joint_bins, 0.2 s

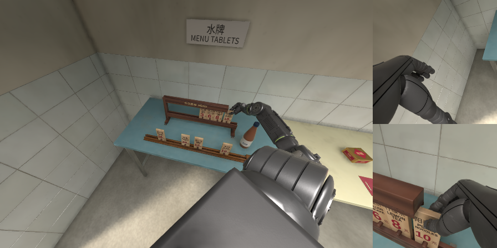R joints -21 51 37 76 76 -41 17, 408 -652 182, 49 33 -81, 63 -77 7, 6, tips 12 27 105, 17 46 106, 3 46 105, -11 45 102, -23 41 91. L joints -4 129 36 114 113 -69 45, 434 249 591, 0 0 -100, -100 0 0, 81, tips 13 10 103, 18 -89 104, 3 -90 105, -11 -90 102, -24 -88 86. Torso joints 730. Base. Head -39 47. Camera 113 -51 718, 53 -43 -73, -62 -78 0

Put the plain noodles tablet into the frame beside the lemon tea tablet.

129 128 127 129 127 128 130 0 129 120 130 128 135 130 128 129 128 128 130 129 128 128 128 128 128 128 128 128 128 128 255 128 128 128 128 128 128 128 128 128 128 128 128 128 128 128 128 128 128 128 128 128
